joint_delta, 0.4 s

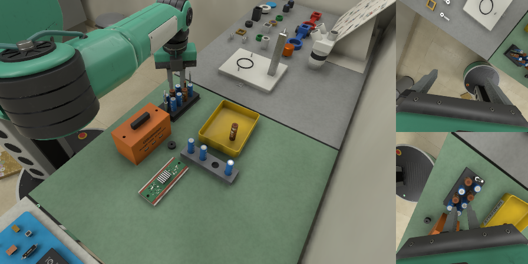R joints 100 11 -101 96 -81 80 -26, 525 55 105, 0 0 -100, 94 33 0, 22. L joints 120 70 -94 110 108 -109 42, 479 403 305, 0 0 -100, 0 -100 0, 110. Torso joints 533. Camera 686 -494 582, -10 62 -78, 98 19 3

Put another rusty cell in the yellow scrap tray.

R496490498519494493529500
